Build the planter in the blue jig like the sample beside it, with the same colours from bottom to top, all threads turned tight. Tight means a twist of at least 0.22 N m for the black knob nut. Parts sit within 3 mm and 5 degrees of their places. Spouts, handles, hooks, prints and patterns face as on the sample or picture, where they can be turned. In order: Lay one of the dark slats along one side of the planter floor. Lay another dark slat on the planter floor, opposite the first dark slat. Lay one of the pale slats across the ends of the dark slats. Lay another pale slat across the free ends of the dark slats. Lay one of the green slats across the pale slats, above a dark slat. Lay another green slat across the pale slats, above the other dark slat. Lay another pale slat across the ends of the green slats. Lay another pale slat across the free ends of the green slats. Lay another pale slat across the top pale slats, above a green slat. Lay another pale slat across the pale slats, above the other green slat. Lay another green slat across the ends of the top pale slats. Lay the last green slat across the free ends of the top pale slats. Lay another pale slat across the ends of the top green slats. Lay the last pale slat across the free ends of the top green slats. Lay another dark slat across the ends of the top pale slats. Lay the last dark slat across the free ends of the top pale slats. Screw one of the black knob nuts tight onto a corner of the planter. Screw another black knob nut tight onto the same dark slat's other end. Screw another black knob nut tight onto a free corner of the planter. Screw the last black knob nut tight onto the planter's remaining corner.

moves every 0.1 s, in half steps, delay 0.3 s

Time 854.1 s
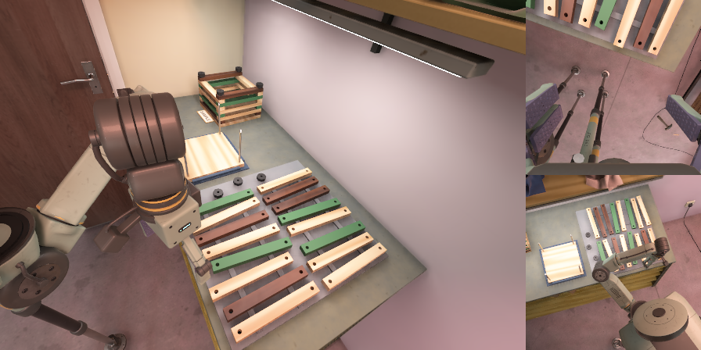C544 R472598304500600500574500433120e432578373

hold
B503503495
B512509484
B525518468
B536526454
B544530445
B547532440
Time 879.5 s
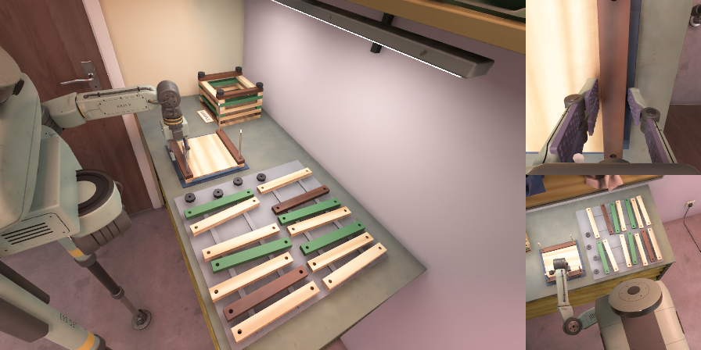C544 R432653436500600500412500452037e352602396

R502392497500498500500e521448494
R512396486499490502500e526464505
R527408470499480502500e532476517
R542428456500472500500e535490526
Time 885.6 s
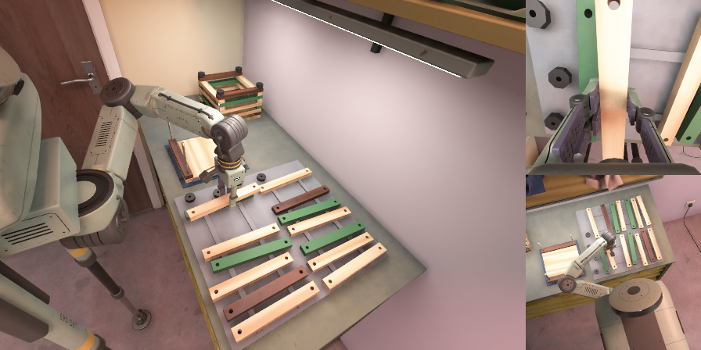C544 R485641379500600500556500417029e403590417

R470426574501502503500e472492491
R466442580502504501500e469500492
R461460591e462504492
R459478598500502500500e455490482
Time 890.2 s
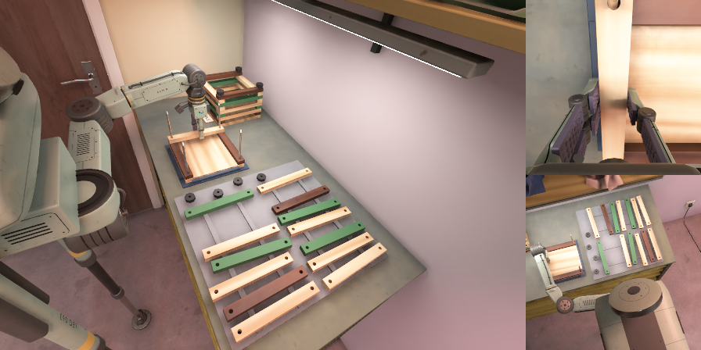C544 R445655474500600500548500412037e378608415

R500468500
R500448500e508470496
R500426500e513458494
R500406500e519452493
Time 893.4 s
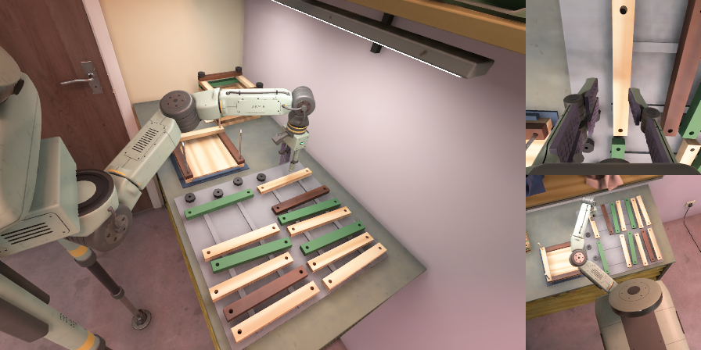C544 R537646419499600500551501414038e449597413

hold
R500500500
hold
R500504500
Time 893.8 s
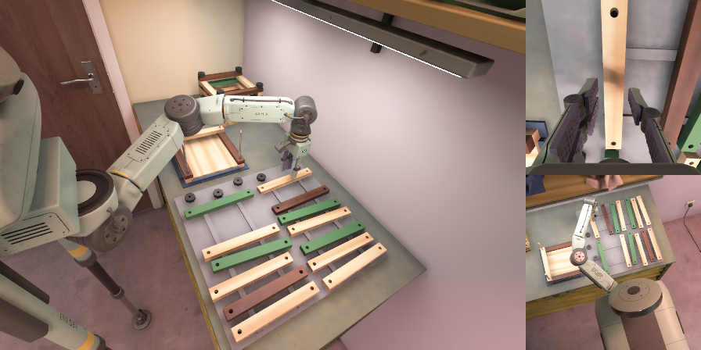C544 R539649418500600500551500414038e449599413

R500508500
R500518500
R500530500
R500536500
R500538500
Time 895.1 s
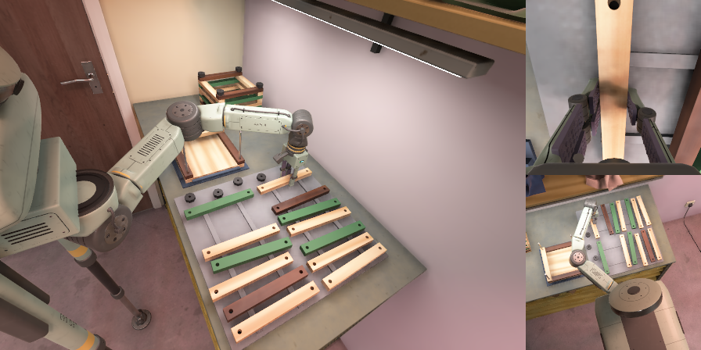C544 R539661418500600500551500414029e449604415

hold
hold
hold
R500490500
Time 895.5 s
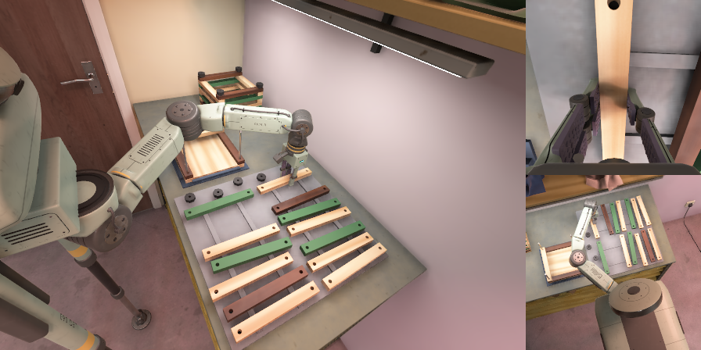C544 R539661418500600500551500414029e449604415

R500476500
R498452499
R493434500
R471420504e476456496
R448414509e454450501
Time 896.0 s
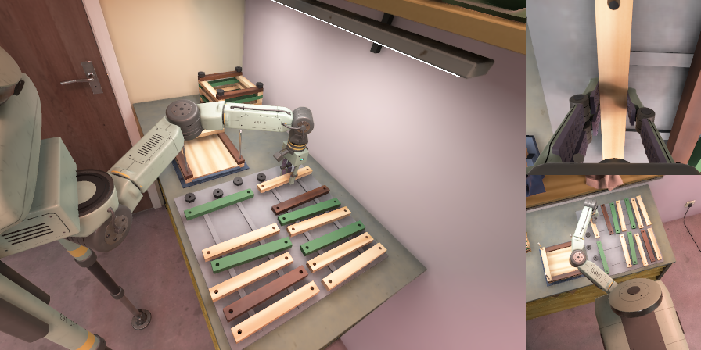C544 R539656418500600500551500414029e449602415

R433412510500502500500e442454504
R427414512e436458503
R424416509e435460500
R423420511e437464497
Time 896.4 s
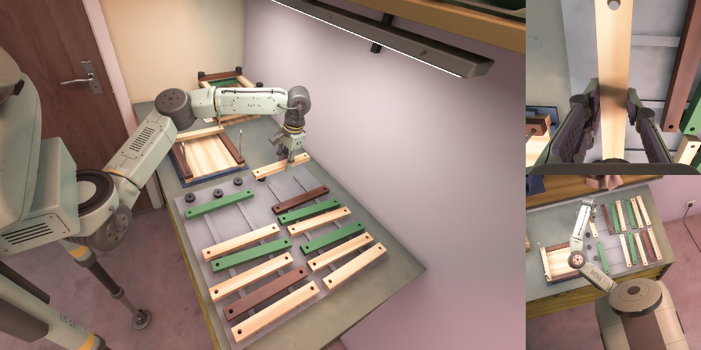C544 R529638419501600500551500414029e440592415

R412428513499502502500e427466497
R402442514e417474498
R396462515499502502500e409486499
R392480517e403498498
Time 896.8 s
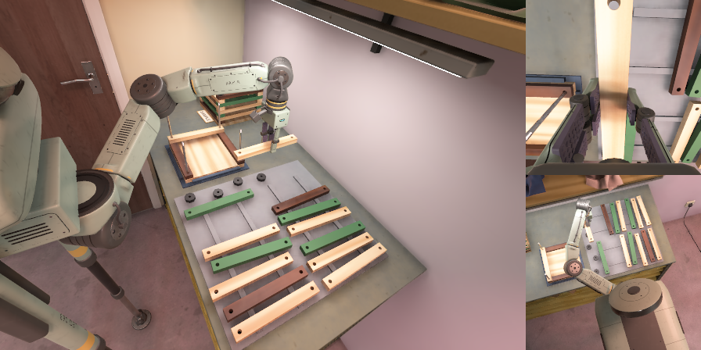C544 R512621422501600500550500413029e425584414

R391496516499502502500e400506495
R393506515e403514493
R403508515e412516492
R420508512e432516491
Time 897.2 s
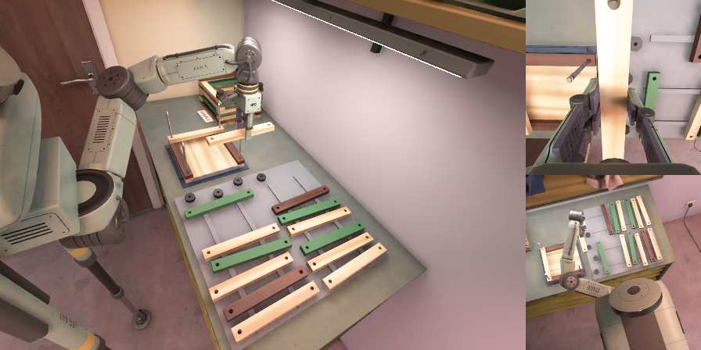C544 R489615425501600500549500413029e404583414

R450506507499502502500e457510493
R468504505
R486502503
hold
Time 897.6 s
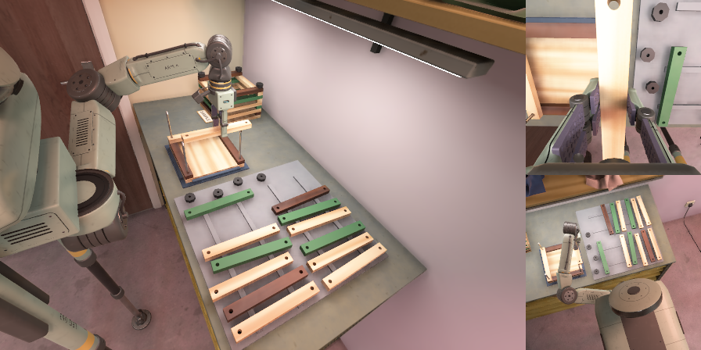C544 R472617427500600500549500413029e388586412

R500500500
hold
R500500500
R500506500
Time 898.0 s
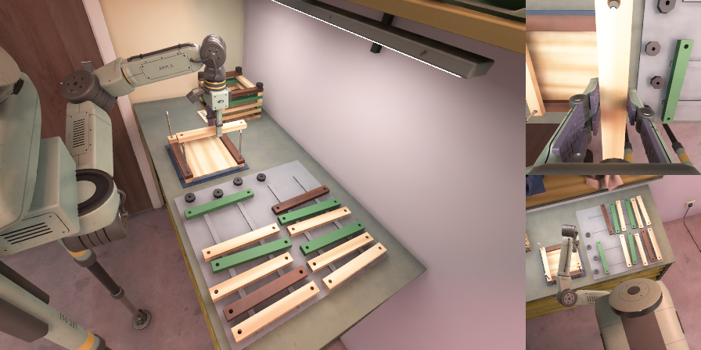C544 R471617428500600500548500412029e387586412

R500514500
R500520500
R500526500
R500538500
R500552500e489522505
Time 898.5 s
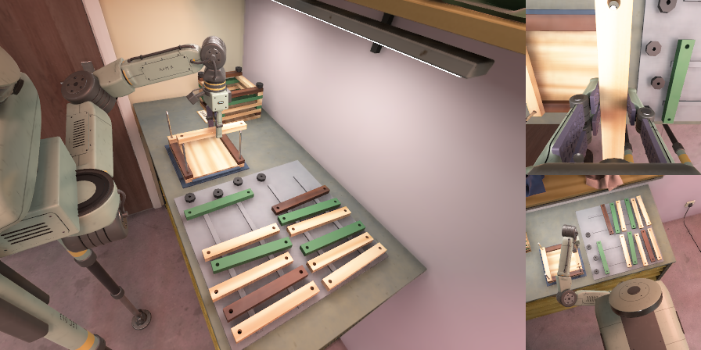C544 R471619428500600500548500412029e386588412

R500570500e487528506
R500582500e489536509
R500586500e488542511
R500586500e489540509
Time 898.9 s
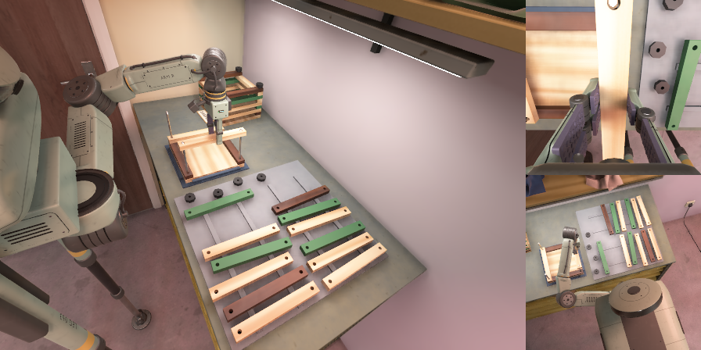C544 R471629428500600500548500412029e384593413

R500572500e493534507
R498556499e492526504
R498538499
R500524500
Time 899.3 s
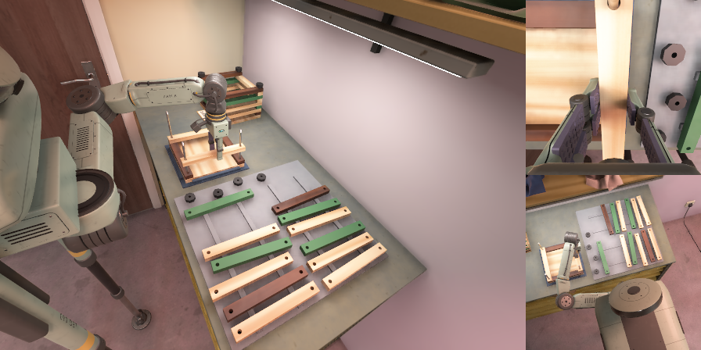C544 R471647428500600500548500412029e382601415

hold
R500502500
hold
hold
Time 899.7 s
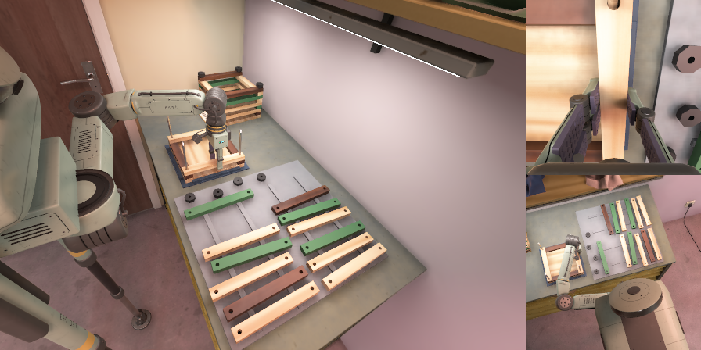C544 R471655428500600500548500412029e382604416

R500502500500500500510
R500502500500500500506
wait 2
R500494500
R500486500
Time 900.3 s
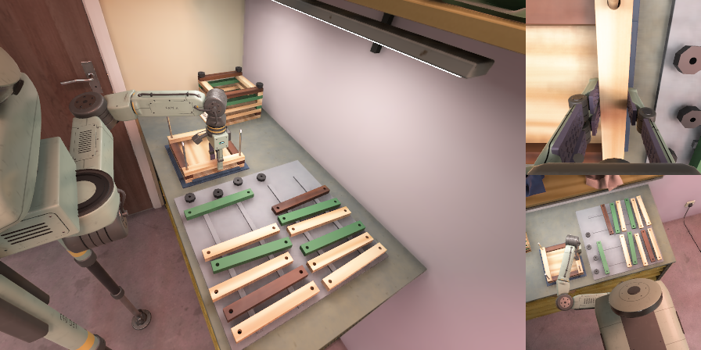C544 R471655428500600500548500412035e381604416

R500468500
R500450500
R500430500e506464492
R500410500e511450488
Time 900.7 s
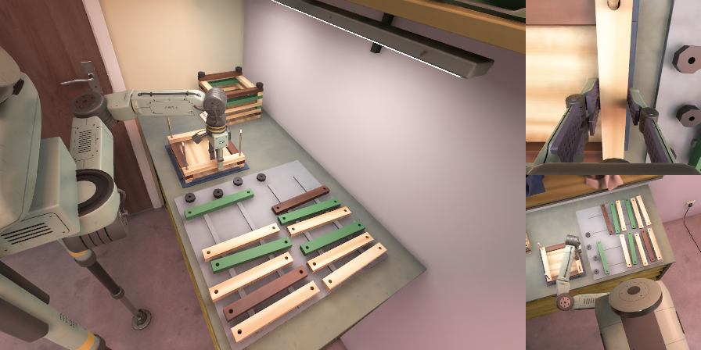C544 R471653428500600500548500412035e382603416

R500396500e515450488
R500394500e518452488
R503400488e519452486
R510408463e523462491
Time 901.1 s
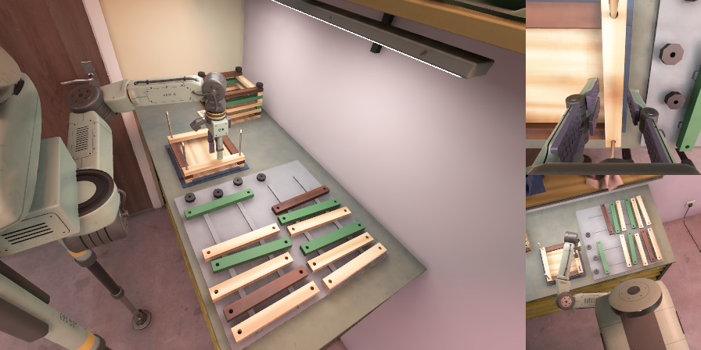C544 R470636428500600500548500412035e384594413

R513436437e523478498
R517472413e519494503
R521512403
R519542410
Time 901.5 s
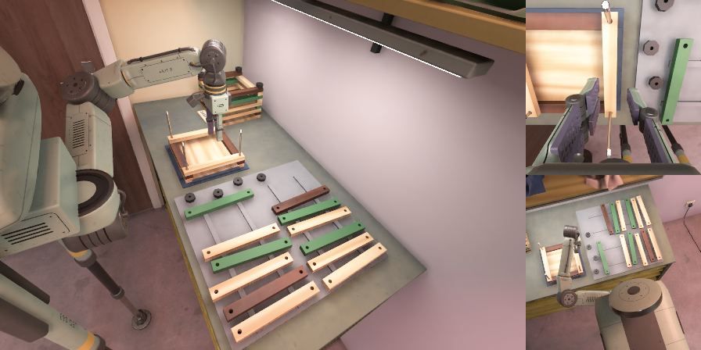C544 R472615423500600500548500412035e388586412

R517566417
R514584432e503518509
R513592441e505520511
R511592445e508522513
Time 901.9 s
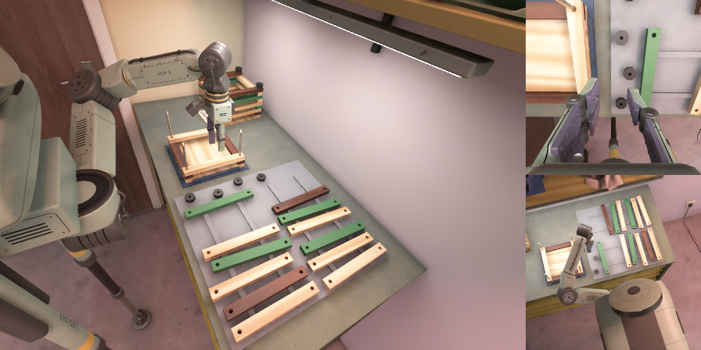C544 R476619403500600501548501412035e391587413

R510582449
R509570458
R507550468
R503530481
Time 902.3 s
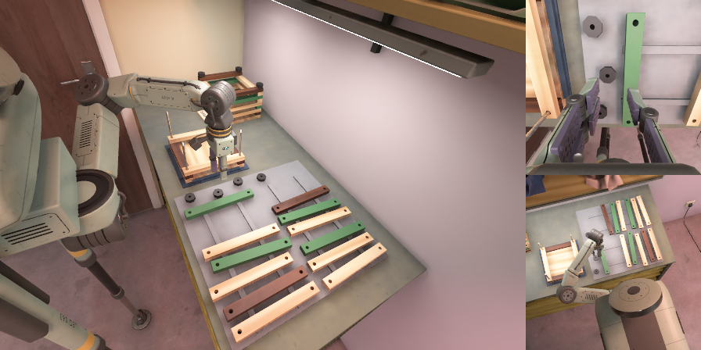C544 R478638390500600500548501412035e393591415

R501516488
R501506496
hold
hold
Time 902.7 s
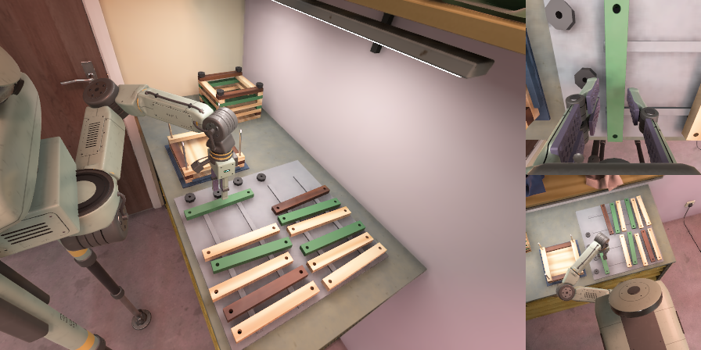C544 R479648384500600500548500412035e395593417

R500506500
R498514499
R498524499
R498534499e499506502
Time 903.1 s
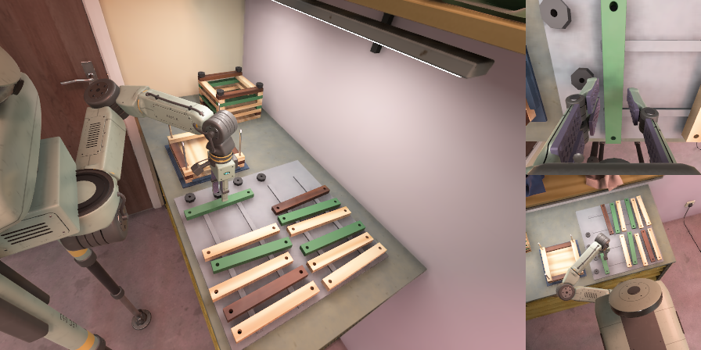C544 R479648384500600500548500412035e395594417

R498538499
R498536499
R500528500
R501516498500500500485
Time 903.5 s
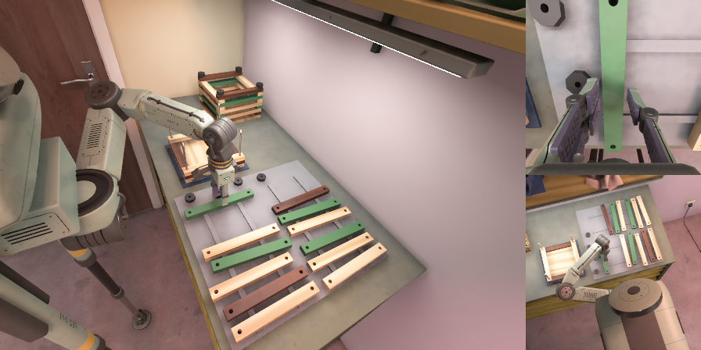C544 R479655384500600500548500412035e395596418

R500508500
R500504500
hold
hold
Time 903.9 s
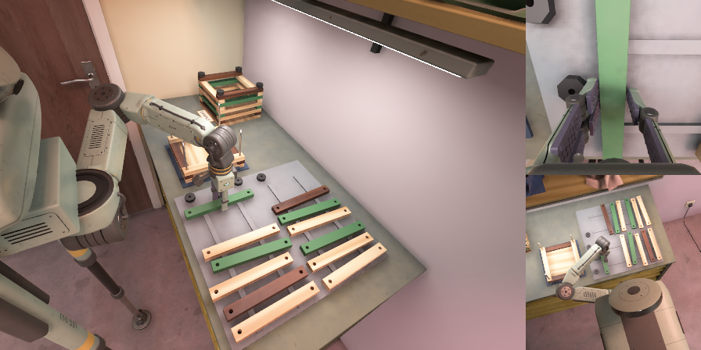C544 R479659384500600500548500412030e396598418

hold
hold
R500492500
R500478500
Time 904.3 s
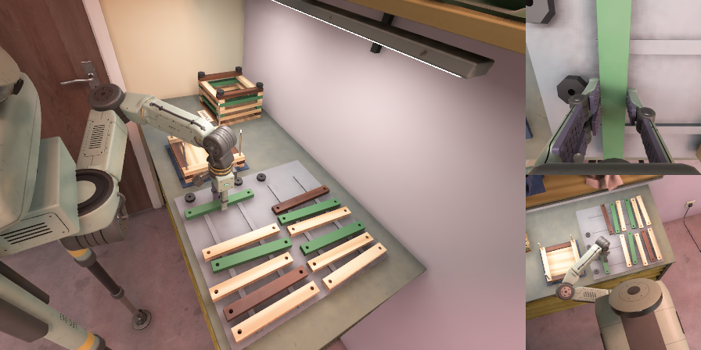C544 R479659384500600500548500412029e396598418

R500454500
R501434503500504500500e498472489
R500416507500516500500e498472489
R499408512500528500500e501478491
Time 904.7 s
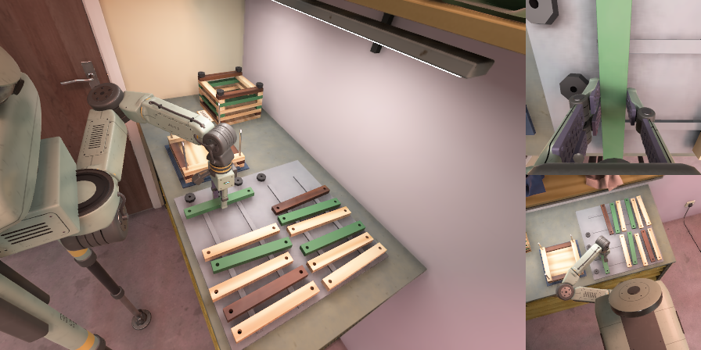C544 R479654384500600500548500412029e395596418

R500404514500534500500e506482494
R501406517500538500500e512486496
R500414522500540500500e516490498
R500426529502540501500e516494501
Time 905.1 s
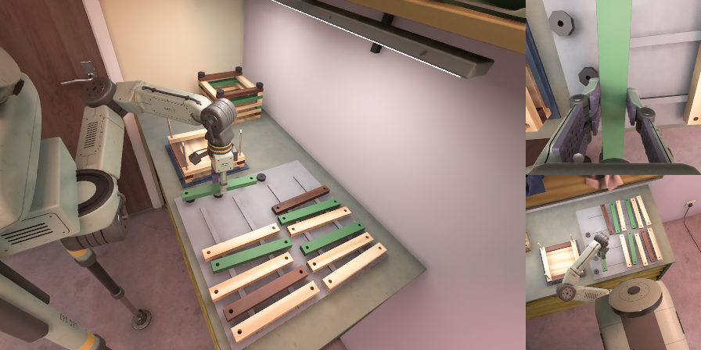C544 R479635386500600500532500405029e395591416

R501436539502540501500e517500504
R499450548500540500500e504494498
R499466559500538500500e494488494
R499476569502538501500e489482491
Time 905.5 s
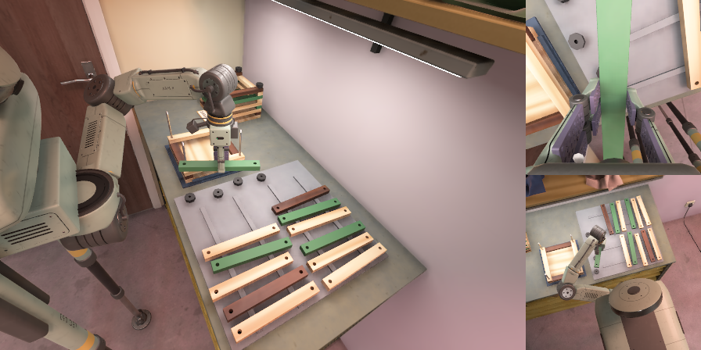C544 R479618392500600500503500400029e398590416

R500488579502540501500e490490493
R499498588502540501500e490494493
R498504593500538500500e492498497
R500504594501538498500e501510506
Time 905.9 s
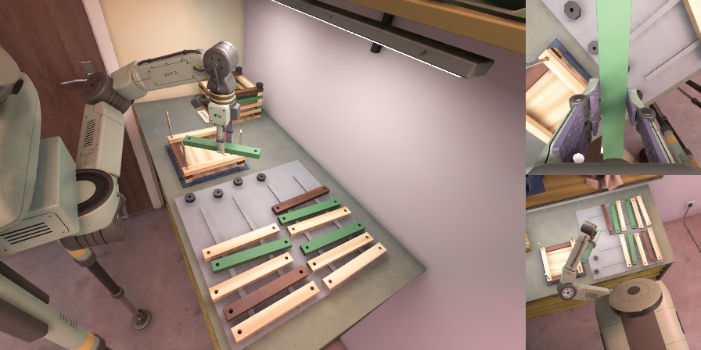C544 R479613406500600500474500403029e396588415

R500506594501540498500e505504503
R499506591503540499500e507496500
R499504591503538499500e515500503
R499504591503538499500
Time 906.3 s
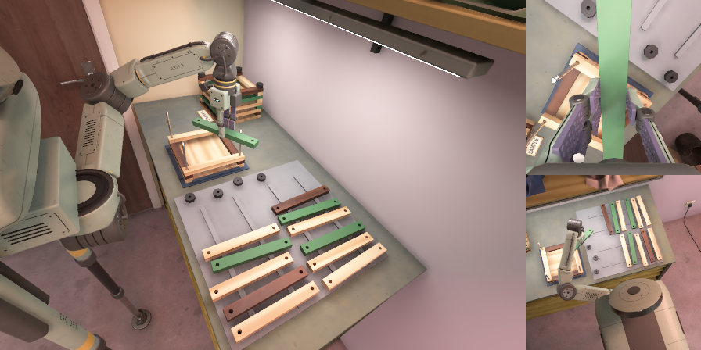C544 R479614426500600499448499415029e397588415

R498506593503538499500
R500506589503538499500
R500504579502534501500e534504506
R502504562502526501500
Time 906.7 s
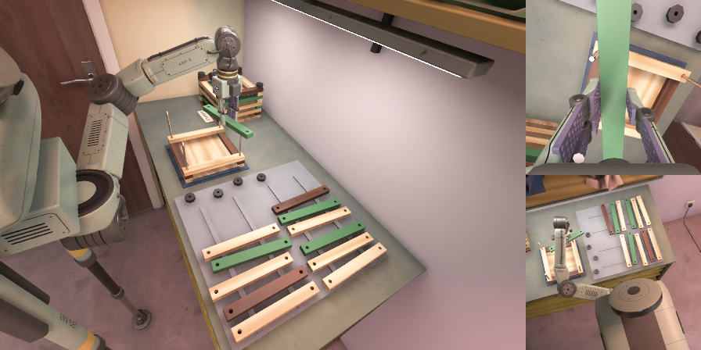C544 R478614446500600499426500433029e401590417

R502502544503518499500
R501502527503512499500
hold
R501500503
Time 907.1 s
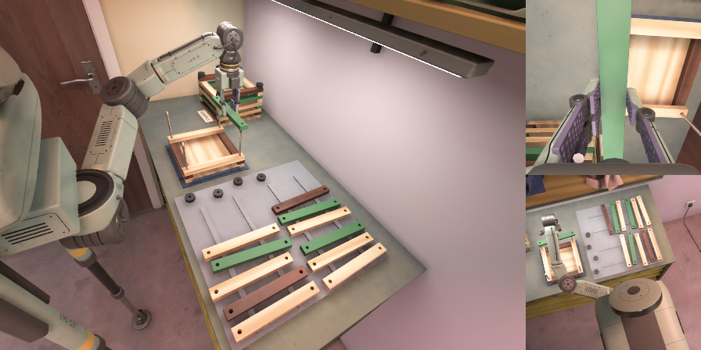C544 R478615460500600499414499449029e408592418

hold
hold
R500506500
R501514498
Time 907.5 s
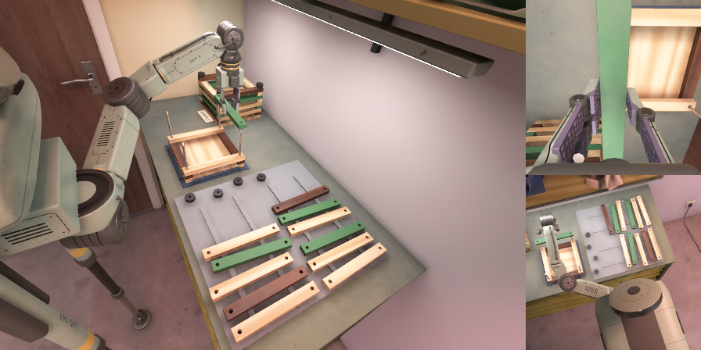C544 R478615461500600500413500452029e408592418

R501520498
R500522500
R500530500e484504499
R500542500e481496497
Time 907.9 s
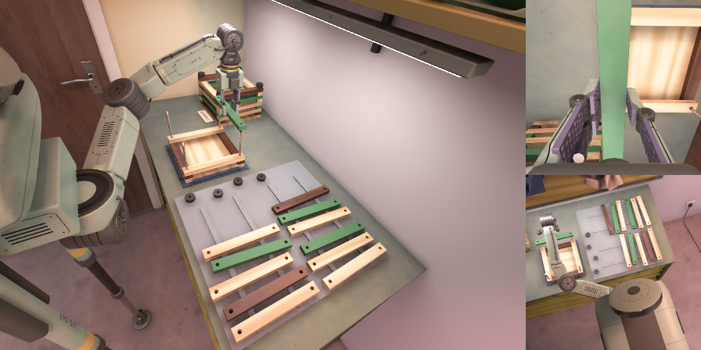C544 R478618461500600500413500451029e407593419

R500558500e478510500
R500572500e478530507
R500580500e479538510
R500578500e482538509
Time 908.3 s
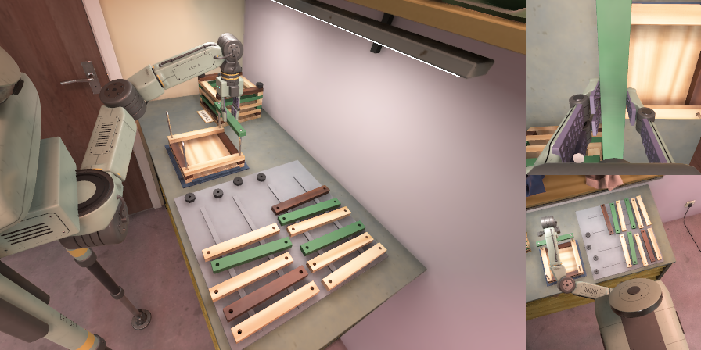C544 R478627461500600500413500451029e404595419

R500566500e486536507
R500550500e488528504
R500534500e493516503
R500520500
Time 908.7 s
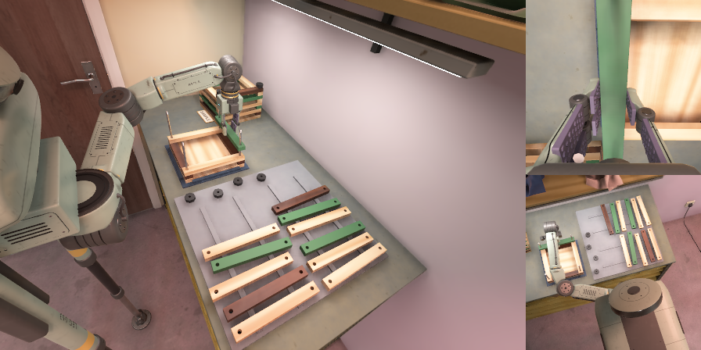C544 R478643461500600500413500451029e400603421

R500510500
hold
hold
R500502500500500500510
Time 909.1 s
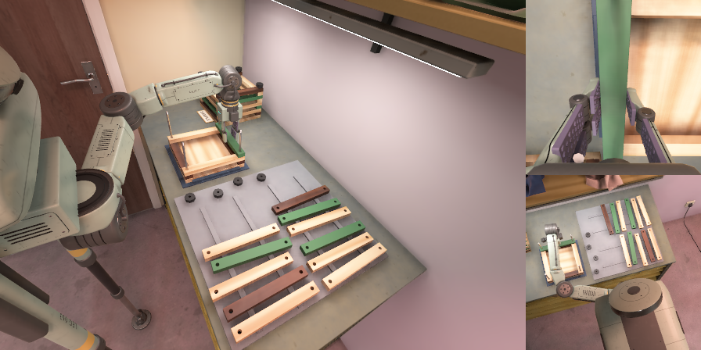C544 R478648461500600500413500451029e399605421

R500502500500500500505
hold
hold
R500494500
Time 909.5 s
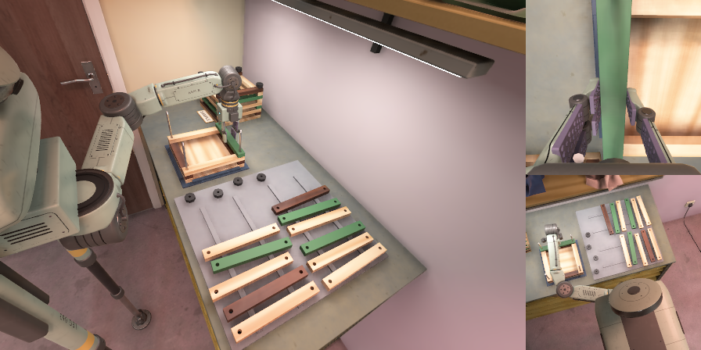C544 R478649461500600500413500451034e399605421

R500484500
R500466500
R500444500
R500424500e516460491
